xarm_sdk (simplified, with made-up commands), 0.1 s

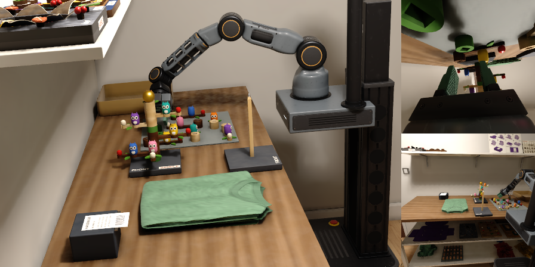R 653 77 896, 10 72 -68, -99 13 -1, 45. Base. Camera 525 2159 1594, -1 -94 -34, -100 4 -8
arm.set_servo_cartesian([653.3, 77.4, 895.7, -179.2, 46.8, -97.1])
arm.set_gripper_position(411)
base.move(0.0, 0.0, 0.0)

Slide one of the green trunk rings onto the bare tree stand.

arm.set_servo_cartesian([653.5, 80.7, 865.6, -179.4, 46.8, -98.5])
